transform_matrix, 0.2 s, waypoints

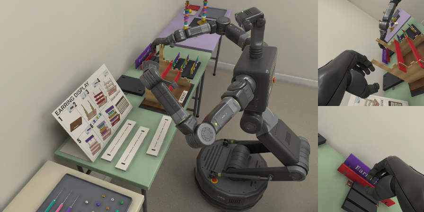R 706 -139 110, 35 3 -94, 92 18 35, 13, tips 15 33 125, 21 61 125, 4 60 125, -13 61 122, -28 63 109. L 468 364 293, 46 -33 -83, -19 87 -45, 30, tips 15 -24 125, 21 -69 125, 4 -69 125, -12 -69 121, -28 -72 109. Base. Camera -24 1233 977, 34 -67 -66, -89 -46 0
right matrix: -0.175 0.919 0.353 0.706 0.984 0.176 0.030 -0.139 -0.034 0.353 -0.935 0.110; gripper: 0.013; thumb: 0.015 0.033 0.125; index: 0.021 0.061 0.125; middle: 0.004 0.060 0.125; ring: -0.013 0.061 0.122; little: -0.028 0.063 0.109
left matrix: -0.867 -0.195 0.459 0.468 -0.369 0.870 -0.328 0.364 -0.335 -0.453 -0.826 0.293; gripper: 0.030; thumb: 0.015 -0.024 0.125; index: 0.021 -0.069 0.125; middle: 0.004 -0.069 0.125; ring: -0.012 -0.069 0.121; little: -0.028 -0.072 0.109
base: 0.000 0.000 0.000

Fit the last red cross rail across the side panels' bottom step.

right matrix: -0.175 0.913 0.370 0.751 0.984 0.173 0.038 -0.167 -0.029 0.370 -0.928 0.084; thumb: 0.015 0.033 0.124; ring: -0.013 0.061 0.121
left matrix: -0.867 -0.194 0.459 0.468 -0.368 0.870 -0.328 0.364 -0.335 -0.453 -0.826 0.293; ring: -0.012 -0.070 0.121
